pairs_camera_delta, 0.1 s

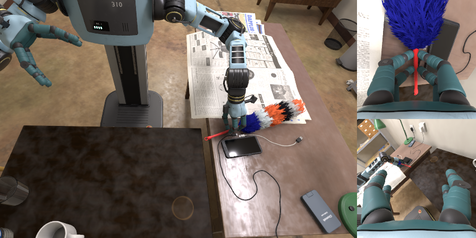R -302 -148 497, 79 56 25, -55 83 -9, 112, tips 19 -66 131, 19 66 131, -19 66 131, -19 -66 131. L 224 37 799, 10 80 60, 33 54 -77, 4, tips 19 8 131, 19 -12 131, -19 -11 131, -19 9 130. Camera 755, 9 -54 -84

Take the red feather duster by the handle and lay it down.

R: position x=+2 y=+4 z=+3 rotation rx=+2.5 ry=+1.4 rz=+2.4 grip=-18 thumb thumb_x=+0 thumb_y=+12 thumb_z=+0 index index_x=+0 index_y=-12 index_z=+0 middle middle_x=+0 middle_y=-12 middle_z=+0 ring ring_x=+0 ring_y=+12 ring_z=+0 | L: position x=+1 y=-3 z=-5 rotation rx=-0.1 ry=+0.0 rz=+0.0 grip=-4 thumb thumb_x=+0 thumb_y=-11 thumb_z=-5 index index_x=+0 index_y=+15 index_z=-7 middle middle_x=+0 middle_y=+14 middle_z=-6 ring ring_x=+0 ring_y=-12 ring_z=-6
